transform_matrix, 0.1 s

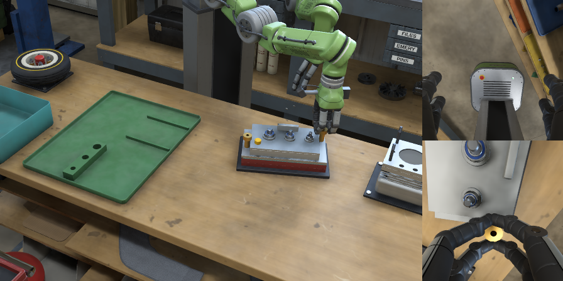R 633 -150 91, 0 0 -100, -88 48 0, 0, tips 19 -4 145, 18 3 145, -18 5 145, -18 -4 146. L 385 46 54, 0 0 -100, 0 -100 0, 126, tips 18 74 147, 18 -74 147, -18 -74 147, -18 74 147. Base. Camera 1515 -1117 984, -67 44 -60, 54 84 2
right matrix: -0.481 -0.877 0.000 0.633 -0.877 0.481 -0.001 -0.150 0.001 0.000 -1.000 0.091; gripper: 0.000; thumb: 0.019 -0.004 0.145; index: 0.018 0.003 0.145; middle: -0.018 0.005 0.145; ring: -0.018 -0.004 0.146
left matrix: 1.000 0.000 -0.001 0.385 0.000 -1.000 0.001 0.046 -0.001 -0.001 -1.000 0.054; gripper: 0.126; thumb: 0.018 0.074 0.147; index: 0.018 -0.074 0.147; middle: -0.018 -0.074 0.147; ring: -0.018 0.074 0.147
base: 0.000 0.000 0.000

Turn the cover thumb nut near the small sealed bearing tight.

right matrix: -0.865 -0.501 0.002 0.635 -0.501 0.865 0.002 -0.150 -0.003 0.000 -1.000 0.091; thumb: 0.018 0.024 0.126; index: 0.018 -0.036 0.113; middle: -0.018 -0.036 0.112; ring: -0.018 0.037 0.113
left matrix: 1.000 0.000 -0.001 0.386 0.000 -1.000 -0.001 0.046 -0.001 0.001 -1.000 0.054
